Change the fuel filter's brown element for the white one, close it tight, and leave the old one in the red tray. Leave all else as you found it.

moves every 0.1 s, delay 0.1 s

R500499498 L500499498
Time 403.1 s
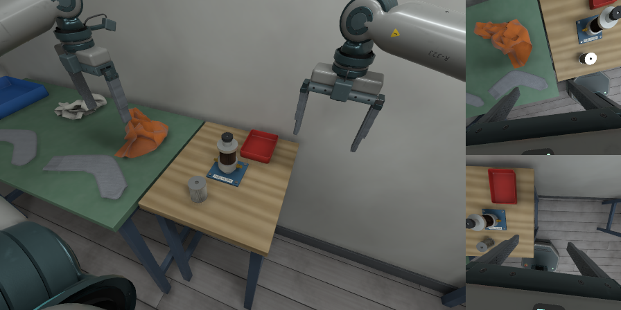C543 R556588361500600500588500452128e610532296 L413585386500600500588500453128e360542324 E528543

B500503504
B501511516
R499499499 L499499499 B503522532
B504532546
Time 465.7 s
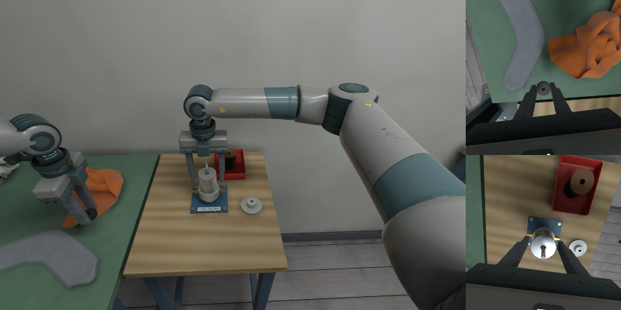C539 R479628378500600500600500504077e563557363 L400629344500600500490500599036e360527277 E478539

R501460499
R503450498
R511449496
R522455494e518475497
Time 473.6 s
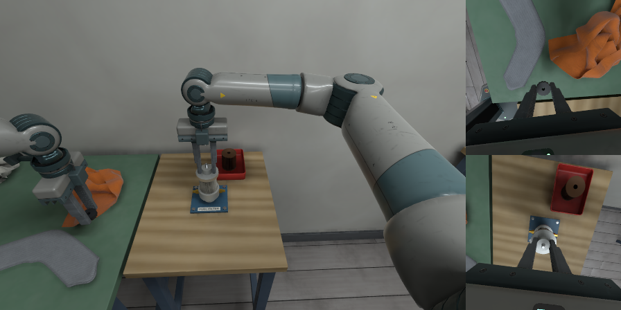C539 R479618377500600500600500504031e563552363 L400629344500600500490500599036e360527277 E478539

R501500499500500500527
hold
hold
hold
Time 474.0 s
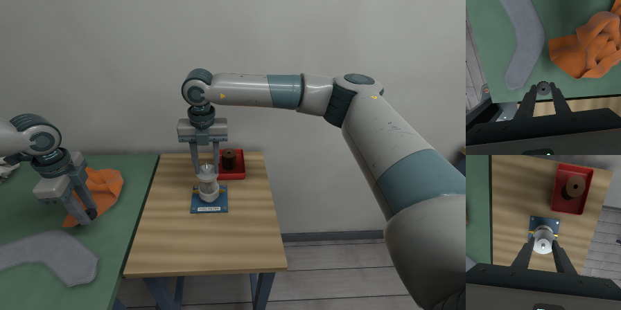C539 R479618377500600500600500504058e563553363 L400629344500600500490500599036e360527277 E478539

R500497499
R500488499
R500477499e497487500 L502498500
R502466498e497481500 L510496503500498500500
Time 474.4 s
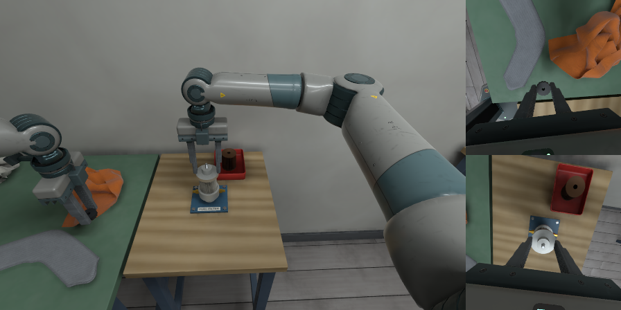C539 R479617377500600500600500504058e563552363 L400629344500600500490500599036e360527277 E478539

R505460498e501477499 L522492508500496500500
R515463496 L538486515500493500500
R527470493 L552482521500491500500
R542478490 L562478525500489500500
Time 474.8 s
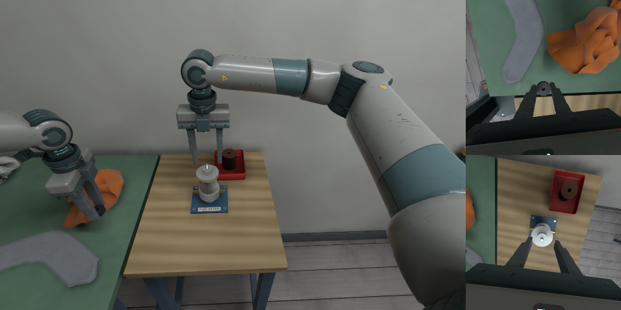C539 R481606377500600500600500504058e565546363 L407627348500600500485500599036e364526280 E478539

R555484487 L567477526500488500500e547489539
R565487485 L569476527501488500500e551487538
R570488483 L570476527501488500500e554488537
R571488483 L569475528501488500500e556490535
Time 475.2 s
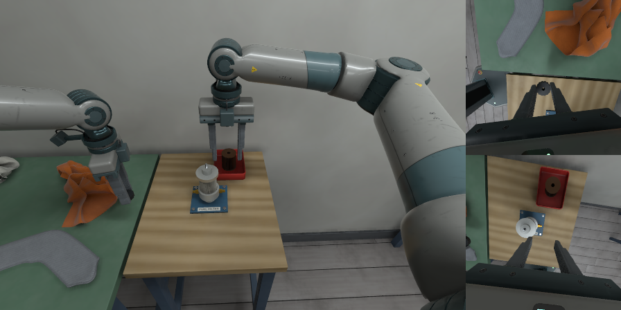C539 R497601373499600500600501504058e579543360 L427620356500600500473500596036e377522291 E478539

R572488482 L568476528501487500500e558493533
R572489482 L568477527500487499500e559496531
R571489482 L568477527500487499500e561498529
R568489483 L566478526500487499500e561498525
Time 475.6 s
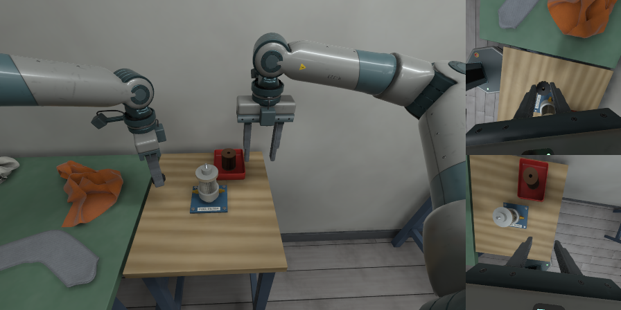C539 R520598368499600500600501504058e600543352 L448613365500600500460500592036e394518302 E478539

R564490484 L563479525501487500500
R555494486 L559481523501489500500
R544500488 L554484521501491500500
R530509491 L544491517501494500500
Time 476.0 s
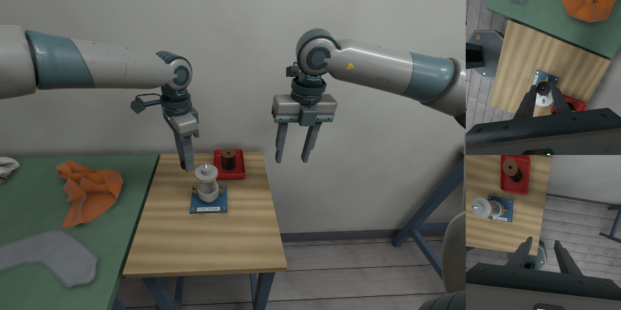C539 R539595364499600500600501504058e617544341 L468606373500600499448500585036e412518309 E478539

R518515494 L532499512501495499500
R508513497 L519506507
L509510503
R500502498 L503508500
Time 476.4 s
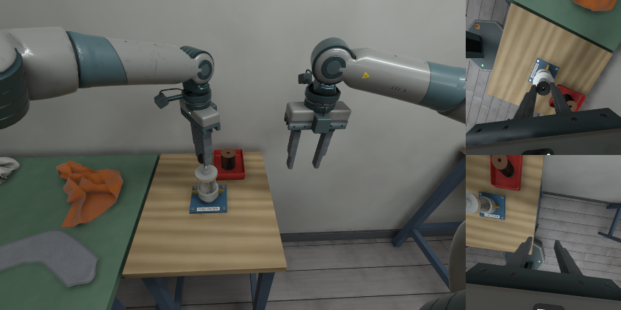C539 R545599363499600500600501504058e624546335 L478606377500600500443500582036e424520312 E478539

L500505499
hold
hold
hold
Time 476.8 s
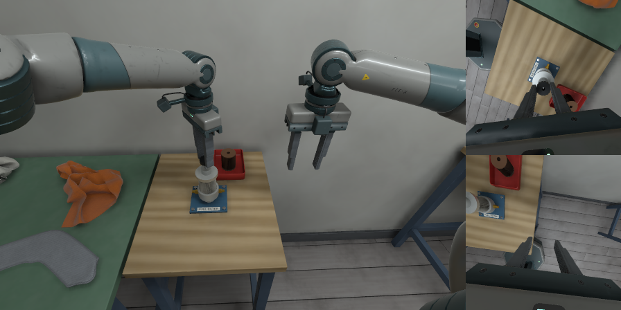C539 R545600362500600500600500504058e624547335 L478608378501600500443500582036e425522313 E478539

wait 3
R498499498 L499498498
L498498497
hold
hold
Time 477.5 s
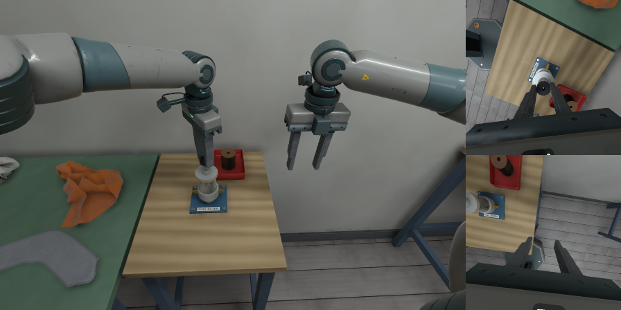C539 R545600362500600500600500504058e624547335 L478608377500600500443500582036e424521313 E478539

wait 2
L499500498
L498502498500500501500
L497504498
L498505498
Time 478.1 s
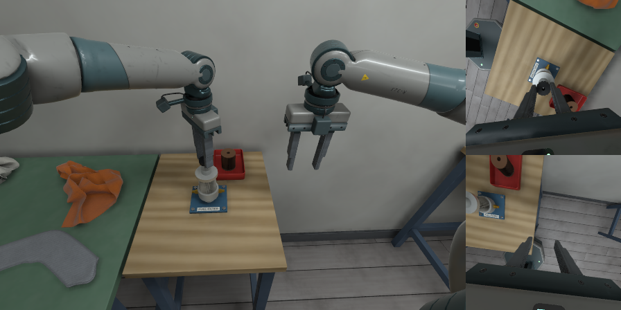C539 R545600362500600500600500504058e624547335 L478608377500600500443500582036e424522313 E478539

L498506498
L498506498
L498506498
L498506498
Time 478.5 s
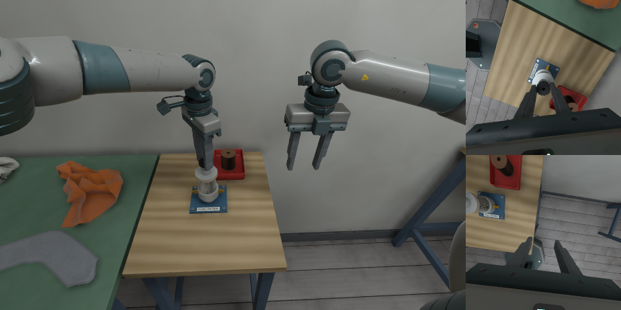C539 R545600362500600500600500504058e624547335 L478610377500600500443500582036e424522313 E478539

L498506498
hold
L499499499500500500500
L498499498
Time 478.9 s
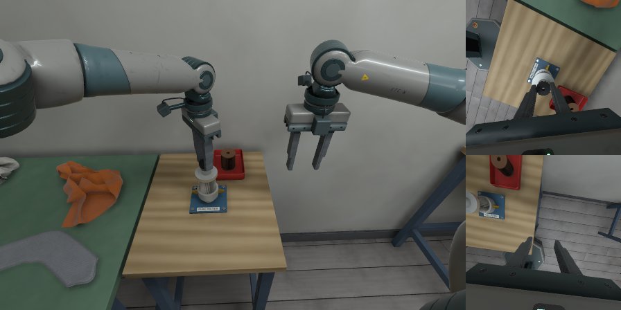C539 R545600362500600500600500504058e624547336 L478611378500600500443500582036e424523314 E478539

hold
hold
L498499498
hold
hold
